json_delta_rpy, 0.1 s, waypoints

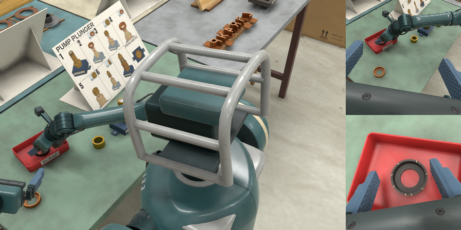R 696 -72 45, 68 13 -73, 17 -98 -2, 73. L 389 181 374, 49 -77 -40, -87 -48 -15, 110. Base. Camera -194 427 1027, 40 -61 -69, -84 -54 -1

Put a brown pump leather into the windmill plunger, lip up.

{"right": {"position": {"x": -12.7, "y": 13.8, "z": 22.9}, "rotation": {"roll": 0.3, "pitch": -0.7, "yaw": 4.3}, "grip": 0.70}, "left": {"position": {"x": -0.2, "y": 0.2, "z": 0.1}}, "base": {"forward": -0.2, "left": -0.1, "turn_left": 0.0}}
